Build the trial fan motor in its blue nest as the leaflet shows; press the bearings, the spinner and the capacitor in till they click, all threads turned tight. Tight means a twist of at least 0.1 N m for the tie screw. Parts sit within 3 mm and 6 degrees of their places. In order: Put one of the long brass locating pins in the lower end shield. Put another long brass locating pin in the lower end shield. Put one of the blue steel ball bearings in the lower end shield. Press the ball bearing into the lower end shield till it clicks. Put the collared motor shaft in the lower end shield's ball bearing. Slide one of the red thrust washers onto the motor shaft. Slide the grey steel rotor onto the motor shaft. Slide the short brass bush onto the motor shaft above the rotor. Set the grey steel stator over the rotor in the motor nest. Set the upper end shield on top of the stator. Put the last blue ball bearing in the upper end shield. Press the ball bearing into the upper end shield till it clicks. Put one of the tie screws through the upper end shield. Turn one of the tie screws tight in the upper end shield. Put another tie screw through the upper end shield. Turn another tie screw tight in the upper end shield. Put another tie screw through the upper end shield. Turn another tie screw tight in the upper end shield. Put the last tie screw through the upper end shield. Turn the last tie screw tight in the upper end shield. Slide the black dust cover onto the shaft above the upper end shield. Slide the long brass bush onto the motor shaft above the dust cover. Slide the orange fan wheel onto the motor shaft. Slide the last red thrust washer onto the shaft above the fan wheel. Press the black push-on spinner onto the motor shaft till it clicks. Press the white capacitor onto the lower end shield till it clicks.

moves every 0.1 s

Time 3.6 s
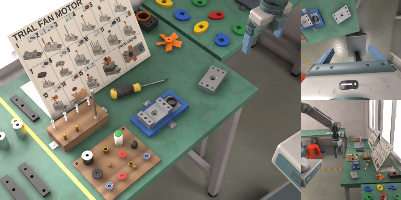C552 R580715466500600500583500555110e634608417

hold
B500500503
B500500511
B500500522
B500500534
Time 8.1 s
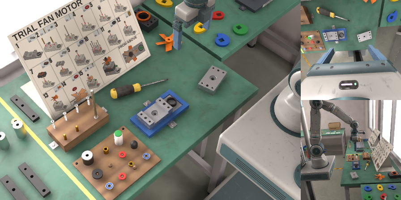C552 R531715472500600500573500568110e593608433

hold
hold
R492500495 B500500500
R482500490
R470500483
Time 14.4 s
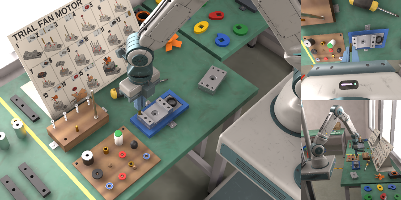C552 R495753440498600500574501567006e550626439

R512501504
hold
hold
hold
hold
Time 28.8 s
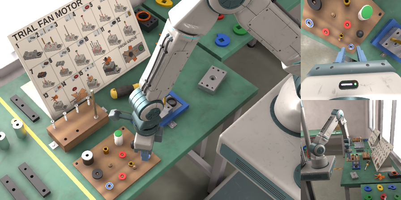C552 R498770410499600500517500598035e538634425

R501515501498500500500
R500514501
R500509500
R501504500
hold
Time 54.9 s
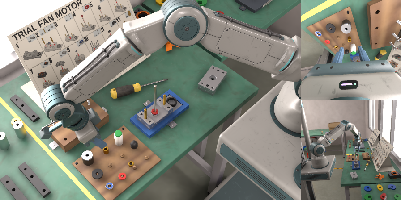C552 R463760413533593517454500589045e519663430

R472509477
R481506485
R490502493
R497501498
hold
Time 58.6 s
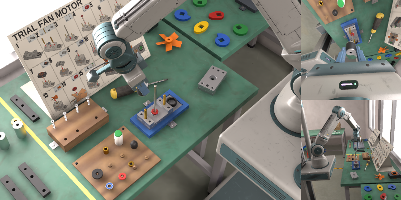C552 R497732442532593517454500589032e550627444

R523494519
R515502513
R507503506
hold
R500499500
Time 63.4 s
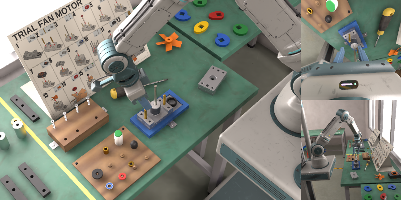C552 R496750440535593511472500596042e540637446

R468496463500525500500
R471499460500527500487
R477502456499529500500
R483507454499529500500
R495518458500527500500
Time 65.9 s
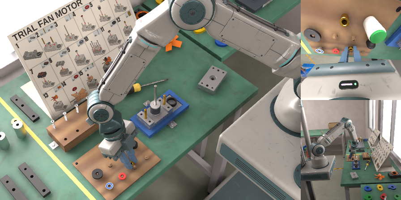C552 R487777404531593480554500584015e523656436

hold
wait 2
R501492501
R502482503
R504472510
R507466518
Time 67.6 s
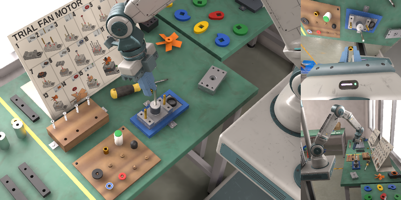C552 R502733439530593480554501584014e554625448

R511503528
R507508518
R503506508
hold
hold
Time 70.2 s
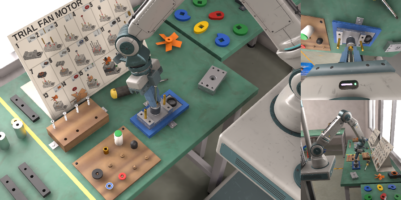C552 R505760447531593480554500584014e543638457

hold
hold
R500500500499500500510
hold
R500500500500500500500
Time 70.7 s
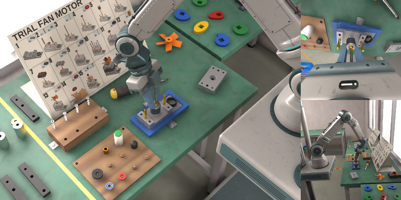C552 R505760447531593479554501584024e543638458

hold
hold
hold
R500491500
R501479500
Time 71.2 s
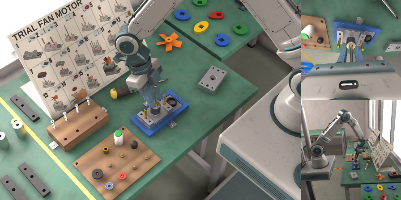C552 R505757447531593480554501584024e544637457

R501466500
R501456501
R500451501
R501450501
R501458504502500502500
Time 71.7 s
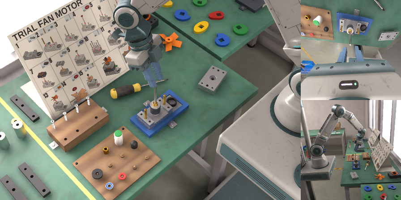C552 R506733448530593480554501584024e556626452

R501470511503501504500
R502489525504502506500
R503505539505502508540
R504514547506502510540
R504517549507502511540
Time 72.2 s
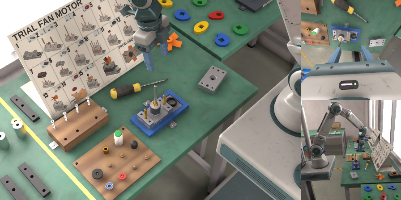C552 R507732466516598488557501582073e565621452

R504518550508502511518
R504518551508502511500
R505517551508503512500
R505517551509503511500
R505517551509503511500
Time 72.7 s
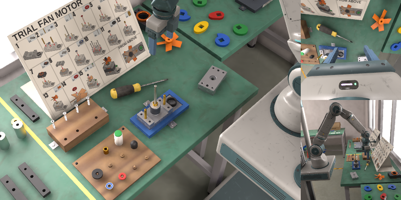C552 R510741493495600504560500580081e568622459

R504517550508502511500
R504516551508502511500
R504516551509503511500
R504516551509503511500
R503516551509502511500
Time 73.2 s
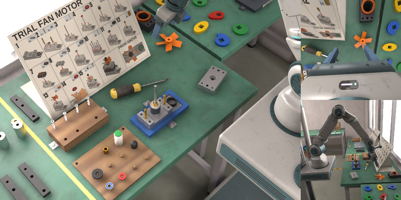C552 R513751521476595520564500577081e570627471

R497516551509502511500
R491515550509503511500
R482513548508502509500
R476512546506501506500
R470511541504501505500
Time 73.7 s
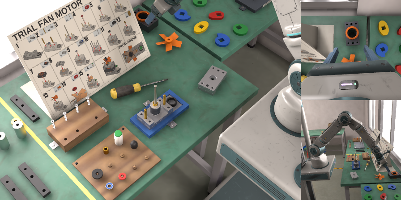C552 R505758547463587533566500575081e569639486

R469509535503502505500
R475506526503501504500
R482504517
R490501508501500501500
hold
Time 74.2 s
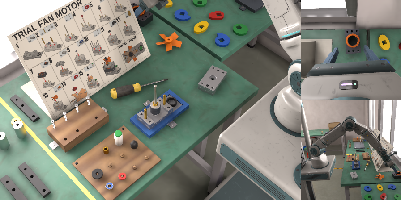C552 R496761558460584536567500574081e565650493

hold
hold
R496500505
R493500511
R489501517
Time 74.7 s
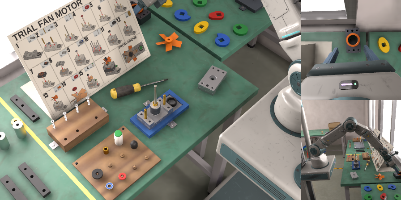C552 R494761561460584536567500574081e564651494

R487500520
R488500517501501500500
R492499512
R496499506
R500499503500500501500
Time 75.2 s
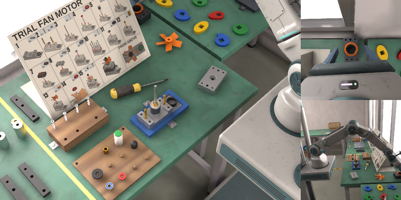C552 R489761568460584537567500574081e562657496

hold
hold
R499500499
hold
hold
R499500500
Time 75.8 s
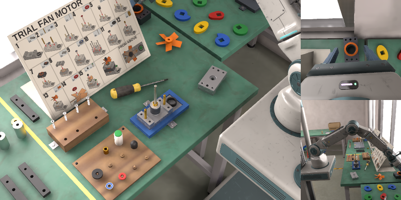C552 R489761568459584537567500574081e562657497

hold
hold
hold
R500509500
R499520500
R499527501
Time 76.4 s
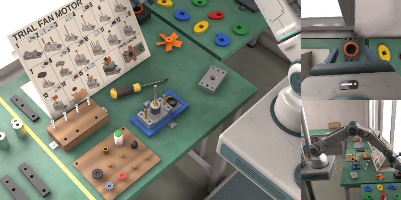C552 R489765568459584537567500574081e561660498

R500526501
R501519500
R500511500
R500504500
hold
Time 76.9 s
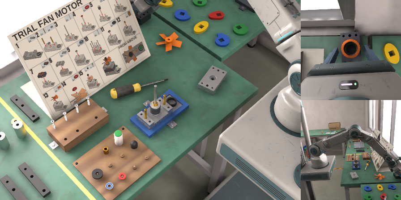C552 R489774568459584537567500574081e559666500

hold
R500500500500501500460
R500500500500501500460
R500500500500500500460
R500500500500500500490
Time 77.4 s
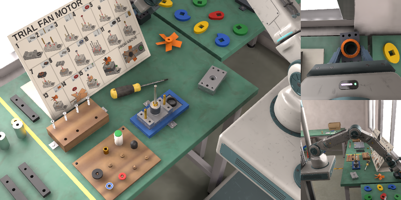C552 R489774568460584537568500574058e559666499

R500500500500500500490
R500500500500500500490
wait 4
R500490499
R502479497
R509465490
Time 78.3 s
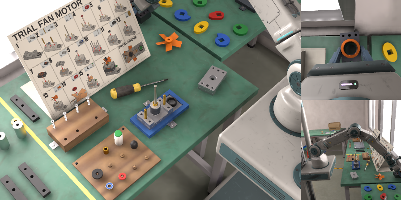C552 R490770567460584537568500574058e559663498

R520456479
R529462470
R532470466
R530471464500497500500
R524465464500493500500
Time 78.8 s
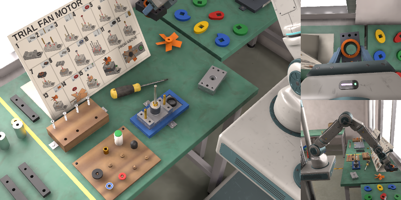C552 R504753550459584535566500575058e570641488

R515458466501484501500
R506454467501474501500
R502454464501471501500
R500459458501471501500
R498469450501474501500
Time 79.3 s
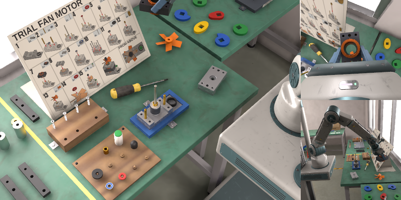C552 R507734531448584515529500596058e598631487

R498478447501477501500e529498499
R498486444501480501500e521499499
R499491443500481502500e514498498
R499494442500481502500e509500498
R499496442500480501500
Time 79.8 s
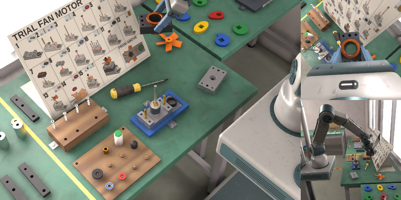C552 R505728498446584494488500599058e608629485

R500496442500480501500
R500496443500480501500
R501496443500480501500
R501496442499480501500
R501497442499480501500
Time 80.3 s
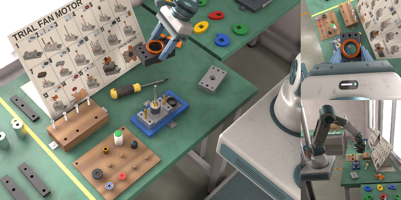C552 R505728467452584474452500588058e607630486

R501498444500480501500
R501501452500483501500
R501506462499487501500
R500518479499492501500
R500528493
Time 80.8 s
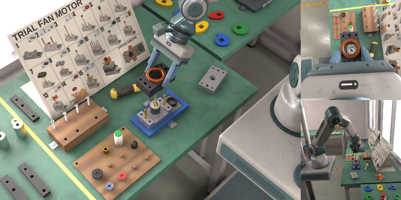C552 R505735447459584463432499574058e598633489

R500532500
R501532500
R501527500
R501519501
R501508501
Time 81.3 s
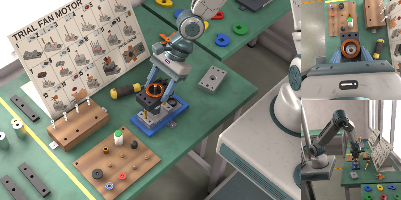C552 R505750448459584463432500574058e586638492

hold
R501497500
hold
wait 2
R501497500499500501500
R502497501
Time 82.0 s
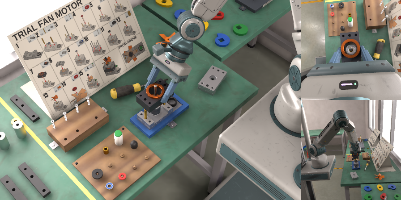C552 R505751447459583463432500574058e586639493

hold
hold
hold
R501498500
R501500500
R501502500
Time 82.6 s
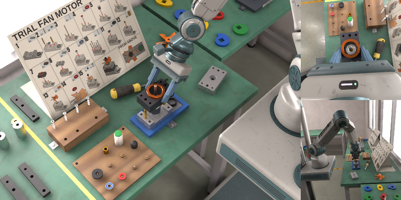C552 R505751448459583463432500574058e586639493

R501503500
R501503499499500500500
R501503499
R501502500
R501502501
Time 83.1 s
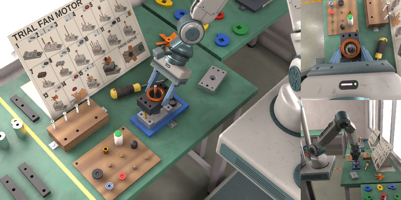C552 R505755447459583463433500574058e583641494

R501502500
R501502500500500500500
R501500500
hold
hold
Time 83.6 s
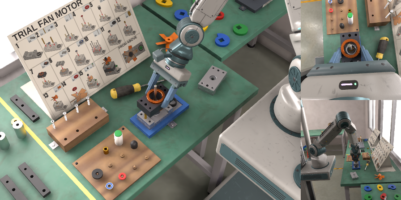C552 R505757447460584463432500574058e582641494

R501504501
R500512500
R500517500
R501517500
R502512500
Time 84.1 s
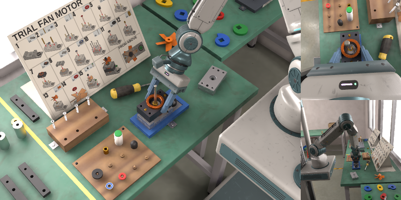C552 R505764447460584463432500574058e576645495

R501505500
R501500500
hold
hold
R501497501
hold
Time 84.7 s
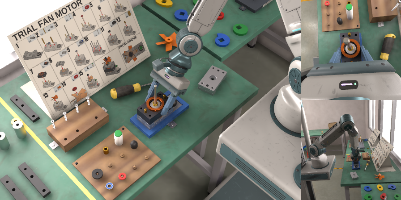C552 R505766447460583463432500574058e575647495

hold
hold
R500500499500500500510
R500500499500500500509
hold
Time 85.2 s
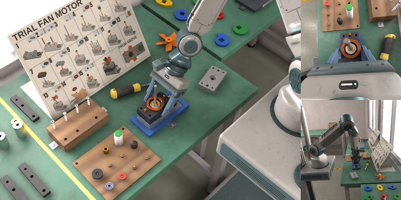C552 R505766447459583463432500574067e574647495

hold
hold
hold
R501491500
R501480500
R502471500501499499500
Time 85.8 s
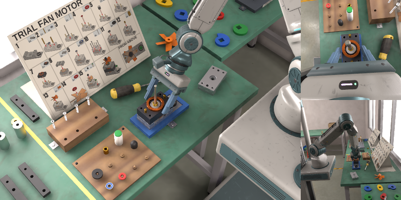C552 R505762447460583463433500574067e578644495

R503468502503498497500
R513480510505497495500
R525496519507496493500
R535508527508495492500
R541514532510494491515
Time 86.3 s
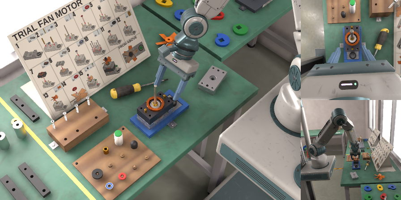C552 R515755455471591470428500570067e588635490

R544516534511494490500
R544516534511494490500
R544516534511494491500
R544515534512494491500
R542514534512494491500
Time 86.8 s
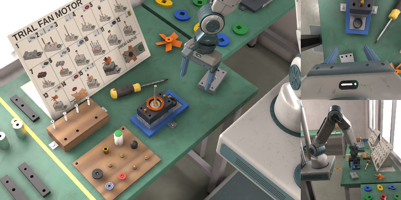C552 R539763473490599487421500561082e591630484

R539513531511494492500
R530510525509495494500
R520506517506497496500
R510503508504499498500
hold
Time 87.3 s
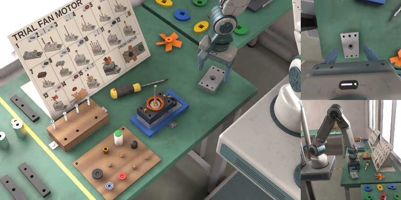C552 R554768484499600500416500555082e587628480

R500500500
hold
hold
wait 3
R499501500
hold
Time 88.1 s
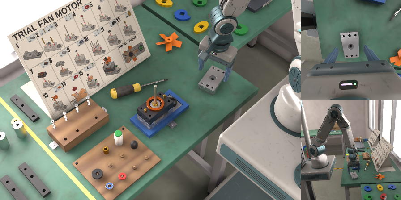C552 R554768484500600500416500555082e586628480

R500500500
hold
R501503500
R501510501
R501515502
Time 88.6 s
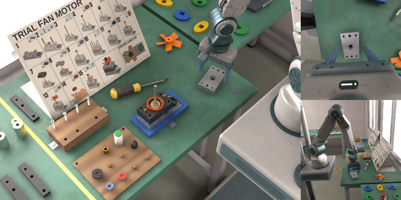C552 R554770484500600500416500555082e584629481

R500516501500499499500e484511508
R500514500
R501509500500500500500
R500505500
hold
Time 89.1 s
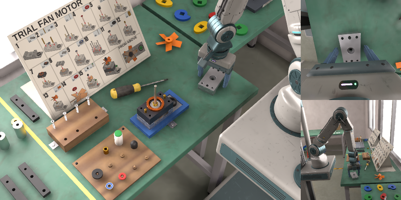C552 R554776484500600500416500554082e577633483

R500500500
hold
R500499500500500500460
R500500500500500500460
R500500500500500500460
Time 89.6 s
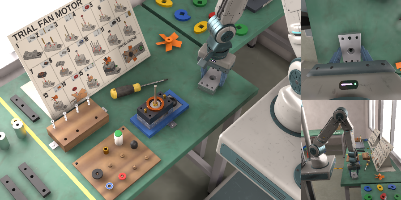C552 R554776484500600500416500554057e577633483

R500500500500500500490
R500500500500500500490
R500500500500500500490
hold
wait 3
R500491500
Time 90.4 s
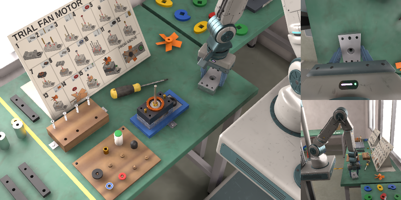C552 R554776484500600500416500554058e577633483

R499481499
R494470495500501500500
R486463489500503500500
R478463482500504500500
R472466478500504500500
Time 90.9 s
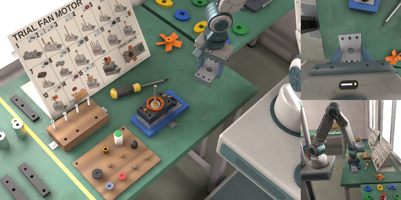C552 R548761480500600501418500558058e588624475

R469469476499505500500
R468470475499505501500
R468470475500505501500
R468470475500506500500
R468470475500506500500
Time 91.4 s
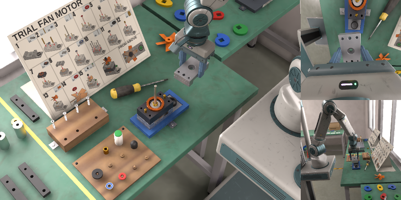C552 R531744467500600500424500566058e587617464

R468470476500505500500
R468471475499505501500
R467474475499505501500
R467484475500504500500e482505500
R468496475500504500500
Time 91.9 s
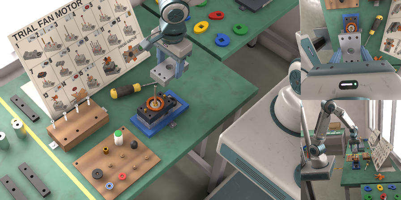C552 R513730453500600500431500572058e581616458

R475505481
R485508488
R494506495
hold
hold
